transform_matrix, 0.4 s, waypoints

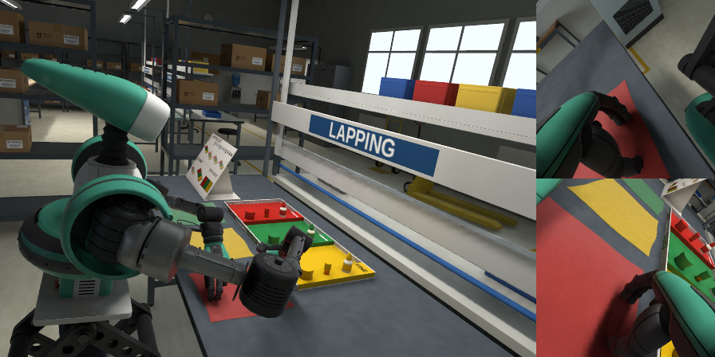R 492 13 865, 0 0 -100, 0 100 0, 56, tips 15 10 125, 24 81 126, 6 81 125, -10 40 66, -21 39 60. L 298 12 865, 0 -1 -100, 1 100 -1, 54, tips 15 -12 124, 24 -81 126, 6 -81 125, -10 -40 66, -21 -39 59. Base. Camera -1 -888 1491, 43 86 -27, 90 -41 11
right matrix: -1.000 0.001 0.003 0.492 0.001 1.000 0.004 0.013 -0.003 0.004 -1.000 0.865; gripper: 0.056; thumb: 0.015 0.010 0.125; index: 0.024 0.081 0.126; middle: 0.006 0.081 0.125; ring: -0.010 0.040 0.066; little: -0.021 0.039 0.060
left matrix: -1.000 0.014 -0.001 0.298 0.014 1.000 -0.006 0.012 0.001 -0.006 -1.000 0.865; gripper: 0.054; thumb: 0.015 -0.012 0.124; index: 0.024 -0.081 0.126; middle: 0.006 -0.081 0.125; ring: -0.010 -0.040 0.066; little: -0.021 -0.039 0.059
base: 0.000 0.000 0.000

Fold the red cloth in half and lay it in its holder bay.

right matrix: -1.000 0.002 -0.001 0.492 0.002 1.000 -0.002 0.012 0.001 -0.002 -1.000 0.862; gripper: 0.051; thumb: 0.015 0.011 0.124; index: 0.024 0.073 0.125; middle: 0.006 0.080 0.125; ring: -0.010 0.040 0.067
left matrix: -1.000 0.012 -0.004 0.299 0.012 1.000 0.004 0.014 0.004 0.004 -1.000 0.861; gripper: 0.034; thumb: 0.015 -0.017 0.124; index: 0.024 -0.076 0.126; middle: 0.006 -0.076 0.125; ring: -0.010 -0.040 0.065
